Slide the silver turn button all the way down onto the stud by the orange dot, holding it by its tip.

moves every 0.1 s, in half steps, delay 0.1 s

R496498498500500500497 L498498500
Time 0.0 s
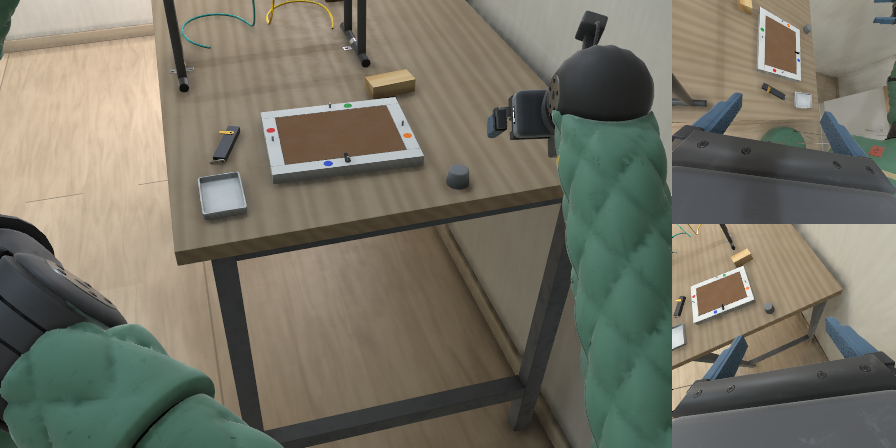C541 R560620429504565576600496499110e544640275 L413614528569566471499461408110e302679541

R488498504498502502500
R474502512496506506490 L496498500
R454508523492510512500
R434514533488514516492
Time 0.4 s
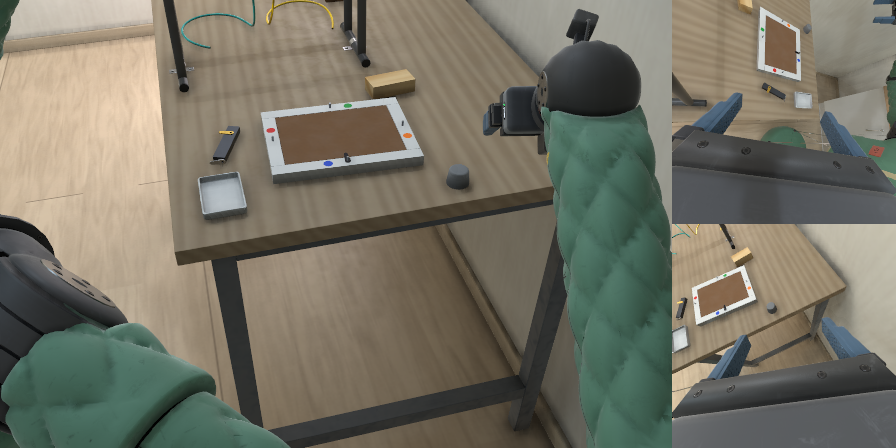C541 R555621431504567574600500495100e546643280 L413614528569566471499461408110e302679541

R421518541486520520500
R409522549484524522491
R403522551484524522500
R403522551482524522492
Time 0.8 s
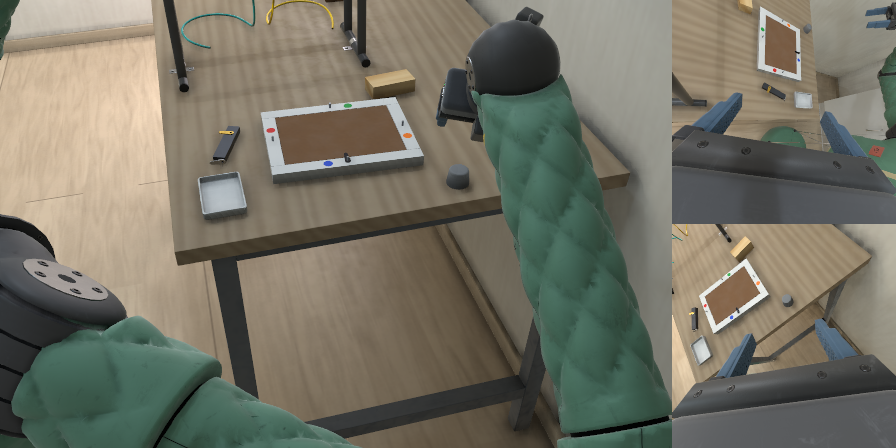C541 R540625439504574567597512481083e552649294 L413614529569566471499461408110e302679541

R403522551482526522500
R405520551482526522492
R403520551482528520500
R403522551482528518492
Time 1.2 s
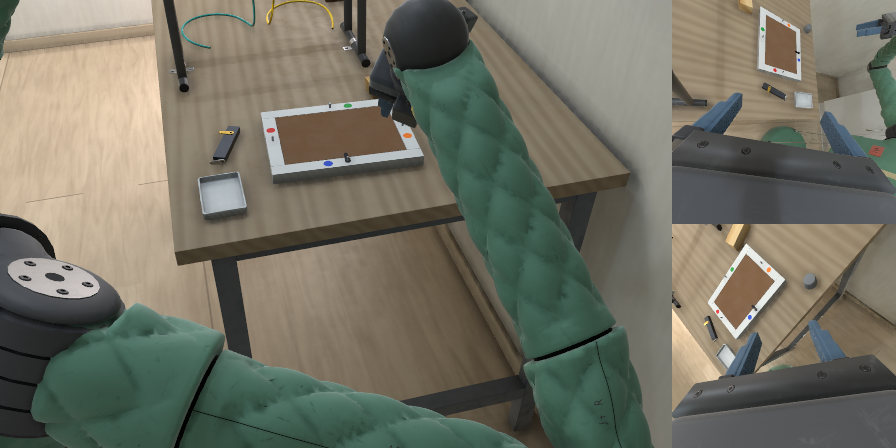C541 R518631451503584555588524459067e559656328 L413614529569566471499461408110e302679541

R403522551482528518500e518478620
R405522549484530518491e515452604
R407518545484530516500e513436600
R405520547482530516492e508442610
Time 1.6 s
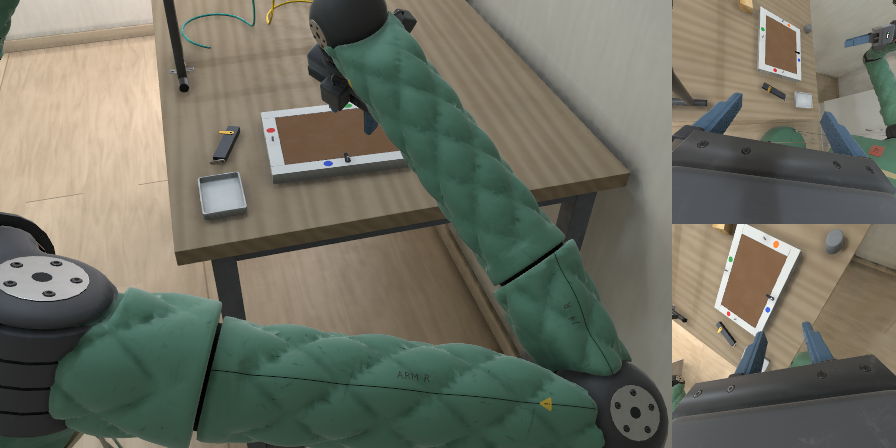C541 R498636462503590543574527438050e562648352 L412614529569566471499461408110e302679541

R407520549482530516500e503430606
R407520551484530514492e497432606
R405520549484532514500e486438616
R405520547482532512491e482440614
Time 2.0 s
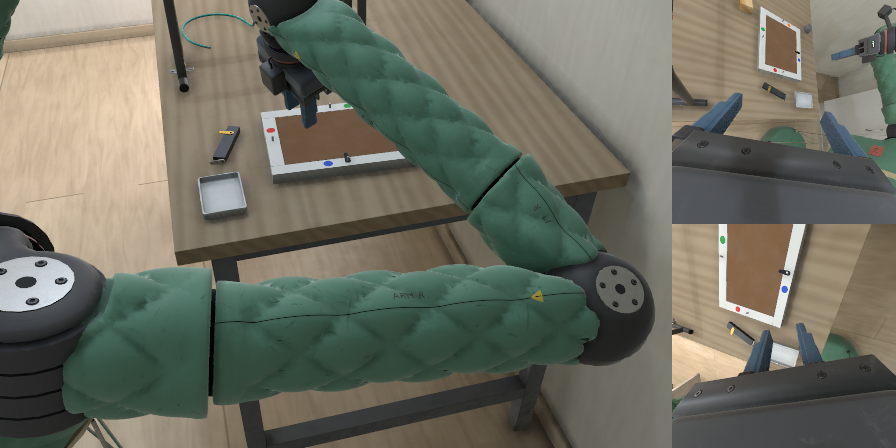C541 R478641473502595531555524420034e561634375 L412614529569566471499461408110e302679541

R407522547482532510500e474446614
R407522547484532510495e466444612
R407528547482534510500e460468615
R411532547482534508500e452492615 Le506506500
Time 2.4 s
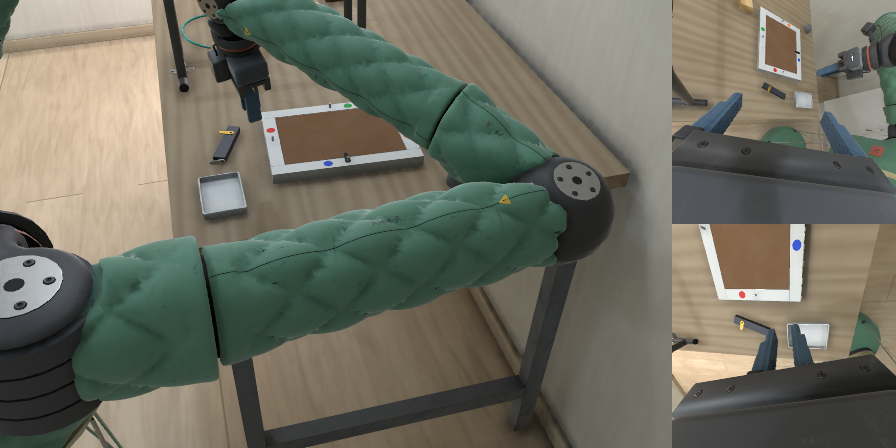C541 R461646482502598519536517408020e557624393 L412614529569566471499461408110e302679541

R417544543482532506500
R421556539484532504500e451498593 Le500502494
R436568529486530504500e459490569
R454566521486528502500e467506552
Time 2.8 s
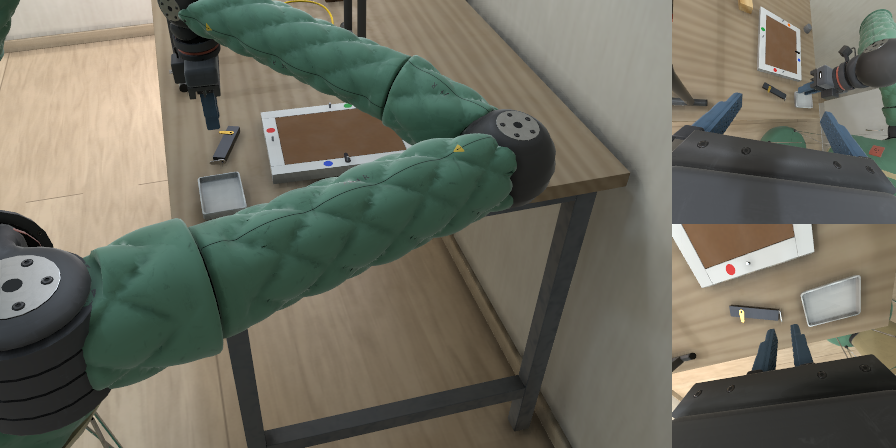C541 R442658491501600504510504401020e544621418 L412614529569566471499461408110e302679541

R474564510490518502500e480532530
R488556502
R498542500
R500524498 L502494496
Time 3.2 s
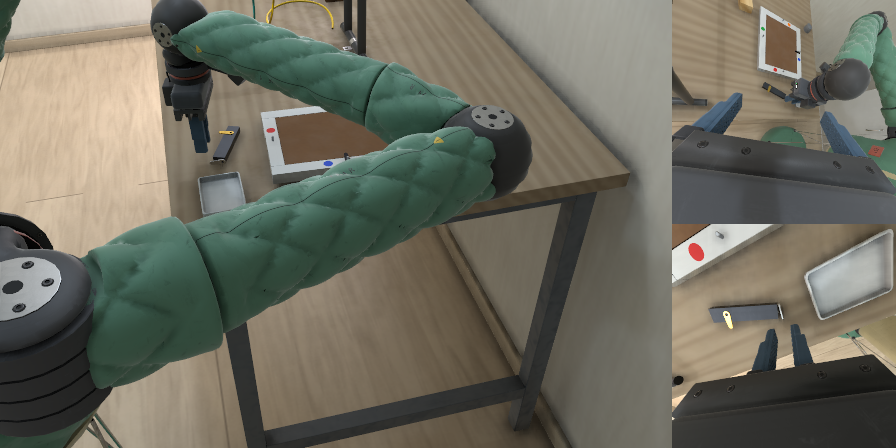C541 R439670493501600499502499400020e541625422 L412614529569566471499461408110e302679541

R498514498
hold
hold
L500496498
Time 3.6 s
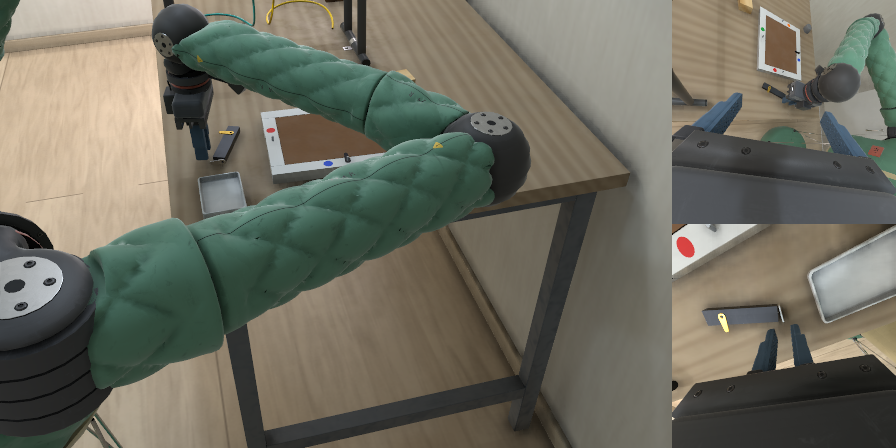C541 R438673493500600500502500400020e541628422 L412614529569566471499461408110e302679541

hold
hold
R500496496
R500494494
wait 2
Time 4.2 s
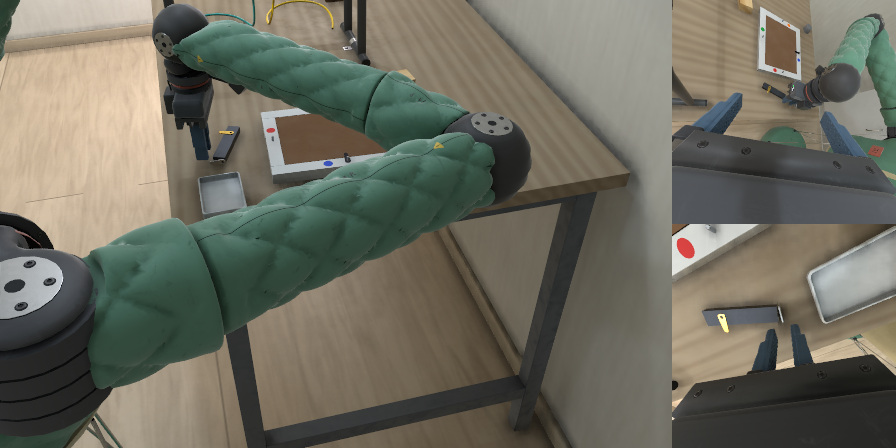C541 R438673493500600500502500400020e541627422 L412614529569566471499461408110e302679541

hold
R502506498500502500500
R502514498
R502516498
R502512498
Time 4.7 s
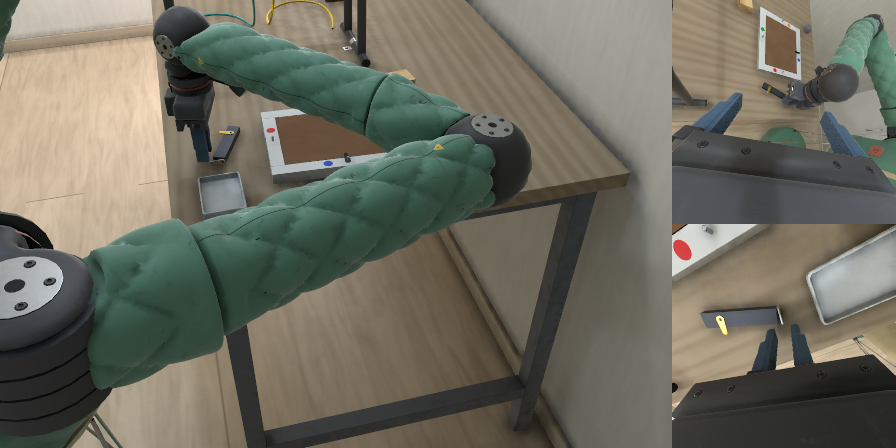C541 R439674493500600500501500400020e542628422 L412614529569566471499461408110e302679541

R500512498
R500512498
R500508498
R500504498
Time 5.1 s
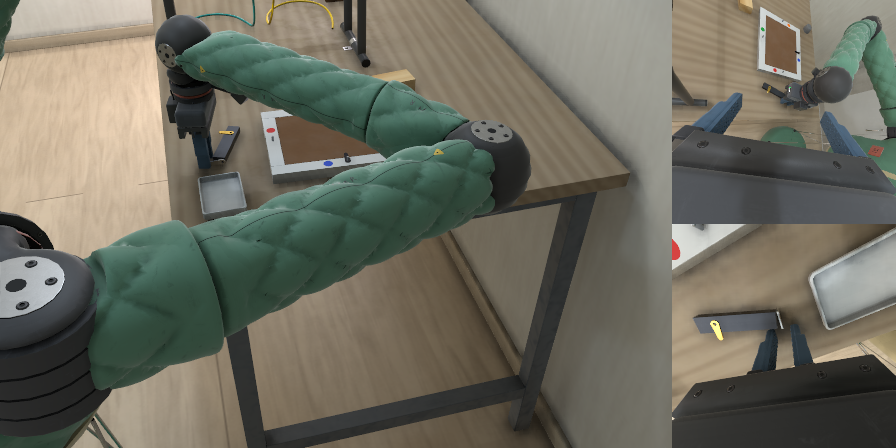C541 R439677493500600500501500400020e542630421 L412614529569566471499461408110e302679541

R500500498
hold
R500498498500500500496
hold
hold
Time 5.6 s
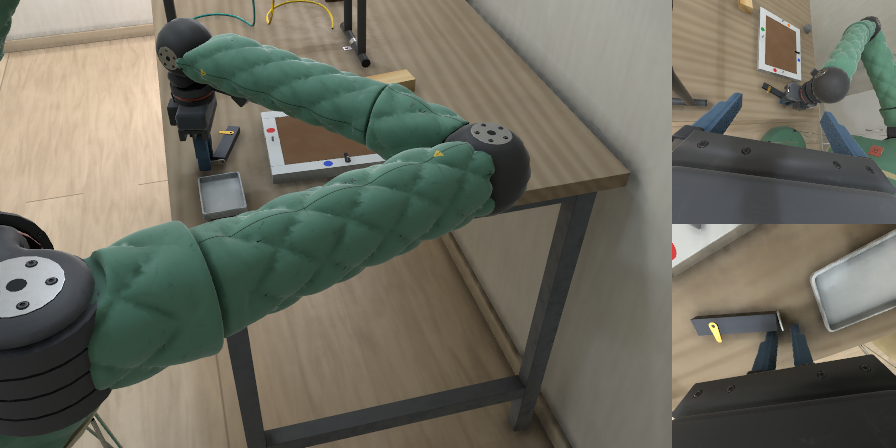C541 R439678493500600500501500400020e542631421 L412614529569566471499461408110e302679541

R500496498502500502496
R500496498502500502496
R500498496500500500496
R500498496500500500497
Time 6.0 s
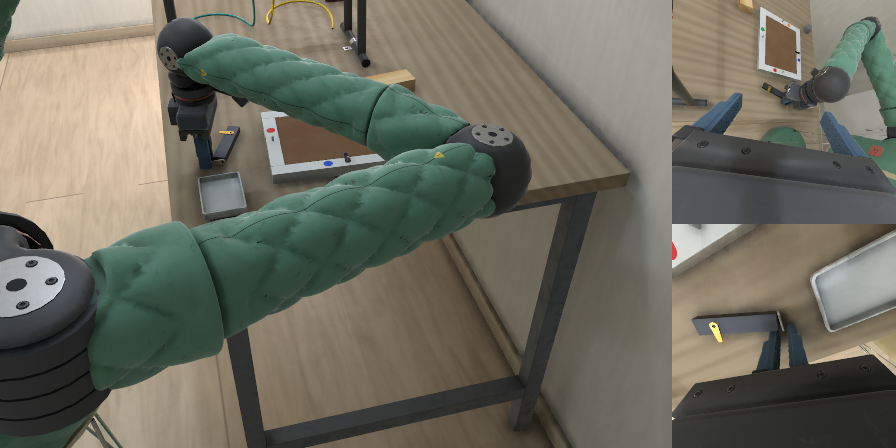C541 R439678493500600500501500400012e542631421 L412614529569566471499461408110e302679541

R500498498500500500497
hold
R500496498500500500497
hold
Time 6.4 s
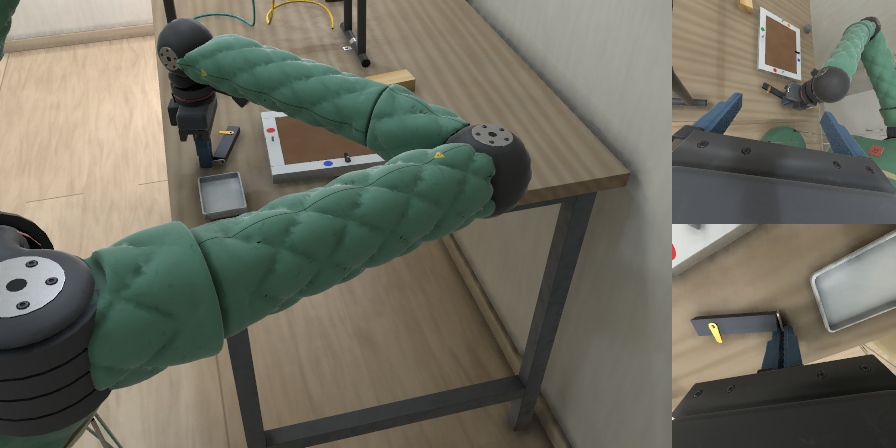C541 R439678493500600500501500400002e542631421 L412614529569566471499461408110e302679541

hold
hold
R496494494506500504500
R494492492512498508506
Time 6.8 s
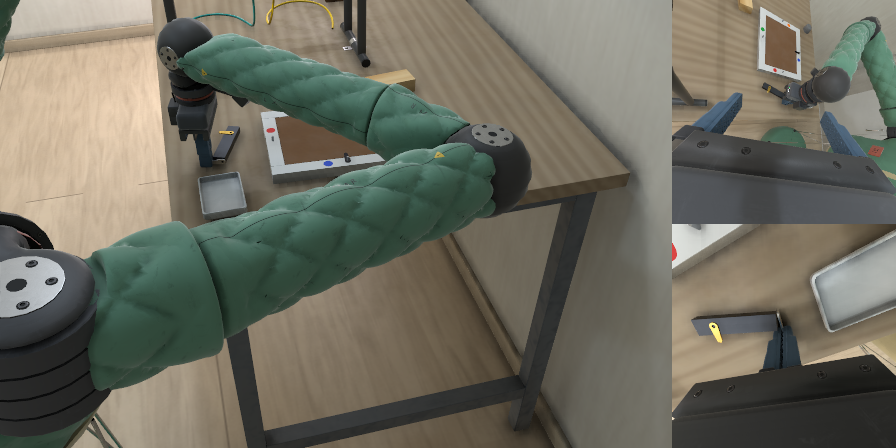C541 R439678493500600500501500400001e542631421 L412614529569566471499461408110e302679541

R492490488520496514500
R492490488528494520500
R492490486532494524500
R492490488530494524500
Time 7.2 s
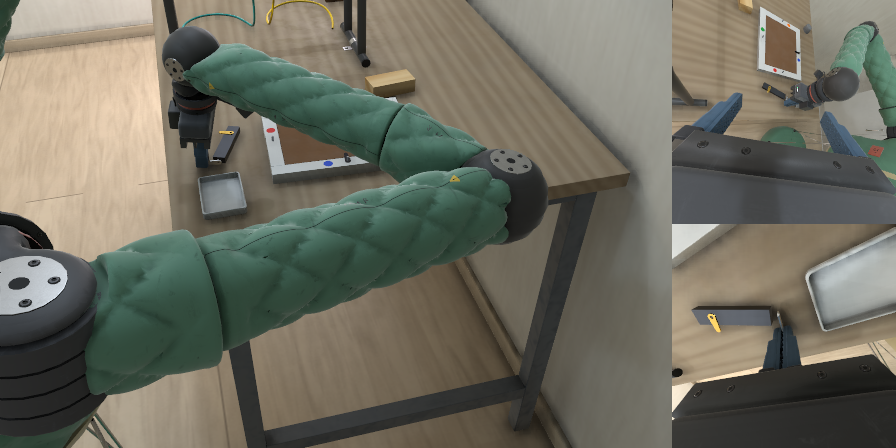C541 R437677491488598516504516401001e546635413 L412614529569566471499461408110e303679541

R494492490532494524500
R496494492532494522500
R498496494530496522500e519548430
R498498496526496520500
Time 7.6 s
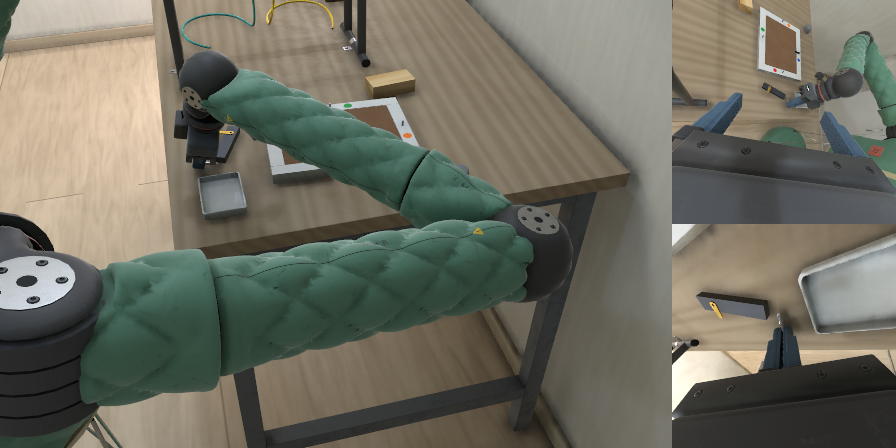C541 R436675489472589536503538408001e552646399 L412614529569566471499461408110e302679541

R498498496520496516500
R498500496514496510510
R500498498506498504508
R500498498502500502500
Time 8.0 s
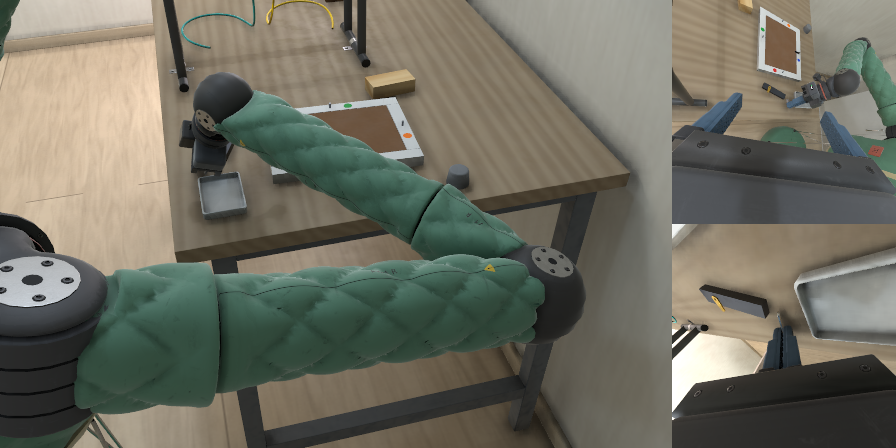C541 R436676489462581546501550413006e554653389 L412614529569566471499461408110e302679541

hold
R500498496500500500505
R500494496
R500492498500500500511
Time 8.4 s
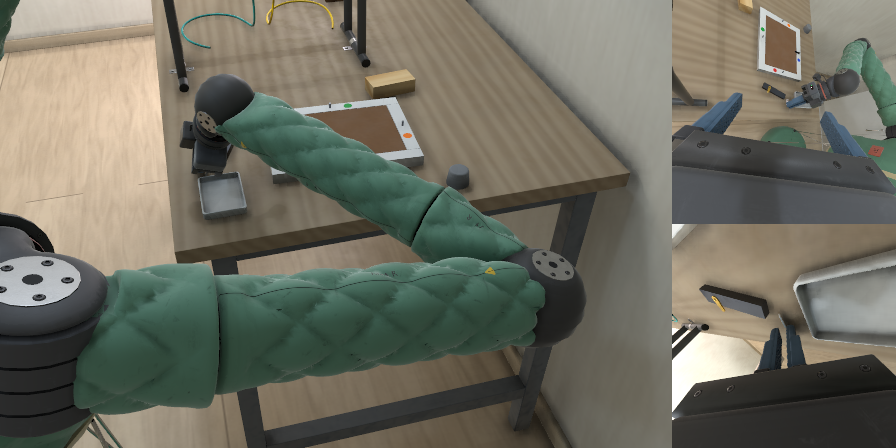C541 R436675489462580546501550413014e554653388 L412614529569566471499461408110e302679541

R500490498494502500500
R500488498488504498500
R500486500478506496500
R502490500468508494500
